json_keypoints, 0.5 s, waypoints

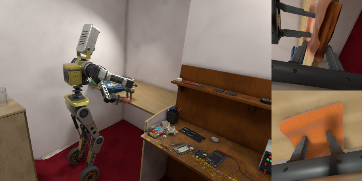R 494 -112 841, 0 0 -100, 11 -99 0, 44. L 420 -88 827, 96 11 -26, -26 -2 -96, 44. Base. Camera -532 -1419 1492, 62 72 -32, 77 -63 6
{"right": {"points": [494.1, -112.1, 960.8, 490.2, -80.0, 840.8, 497.5, -144.1, 840.8]}, "left": {"points": [304.6, -101.5, 858.6, 411.2, -88.8, 796.1, 428.0, -87.4, 858.2]}, "base": [0.0, 0.0, 0.000]}

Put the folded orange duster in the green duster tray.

{"right": {"points": [494.4, -112.2, 959.8, 490.7, -80.2, 839.8, 497.9, -144.2, 839.8]}, "left": {"points": [299.2, -101.8, 866.1, 406.8, -89.0, 807.1, 421.7, -87.7, 862.5]}, "base": [0.1, 0.0, 0.000]}
